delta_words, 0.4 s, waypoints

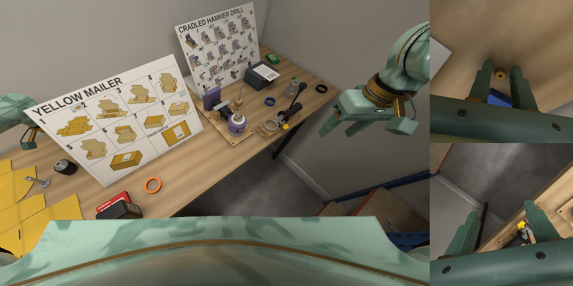R 322 336 235, -1 100 0, -100 -1 -1, 61. L -556 541 334, 5 99 10, -92 1 39, 25. Base. Camera 555, 0 86 51, 100 0 0

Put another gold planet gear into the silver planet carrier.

R right 0 L right 0 tipaway 0 close 25 B500500500
